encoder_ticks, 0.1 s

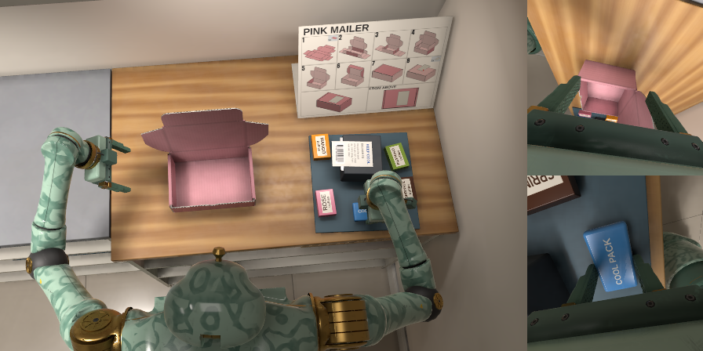R joints 9 49 0 114 104 -138 -18, 371 -410 876, -1 0 -100, -100 3 1, 54. L joints 50 37 -20 95 131 -140 -1, 499 249 1010, 1 -46 -89, 100 0 0, 100. Torso joints 342. Base. Camera 31 -75 2306, 31 -3 -95, -8 -100 1
2146,2600,2053,3339,3233,482,1841,54,2614,2470,1824,3132,3542,451,2038,100,342,0,0,2048

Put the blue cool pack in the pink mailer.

2152,2624,2047,3350,3261,482,1860,49,2613,2470,1824,3133,3542,451,2039,100,342,0,0,2048
